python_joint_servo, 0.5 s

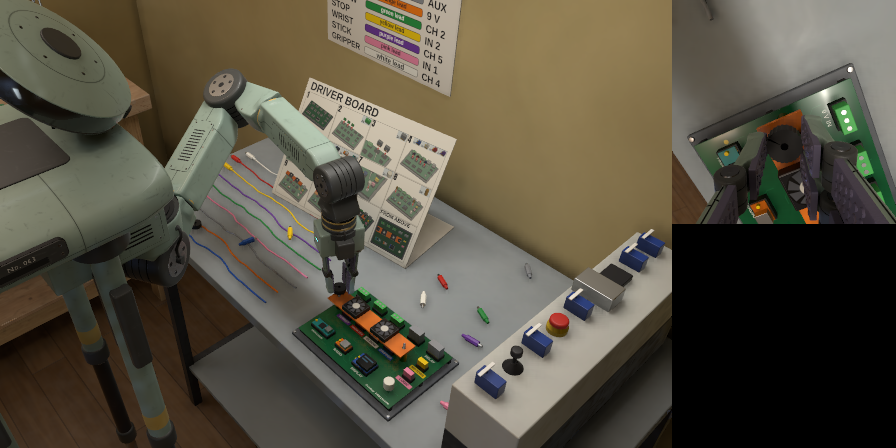R joints -30 115 73 127 60 88 -165, 491 -229 92, 0 0 -100, 91 -42 0, 24. Torso joints 616. Base. Camera -127 -913 995, 51 58 -63, 74 -67 0
arm.servo_j([-0.523, 2.005, 1.278, 2.212, 1.055, 1.528, -2.876])
arm.gripper.move(0.024)
torso.move(0.616)
base.move(0.000, 0.000, 0.000)

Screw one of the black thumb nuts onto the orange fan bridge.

arm.servo_j([-0.523, 1.997, 1.297, 2.226, 1.073, 1.511, -2.879])
arm.gripper.move(0.014)
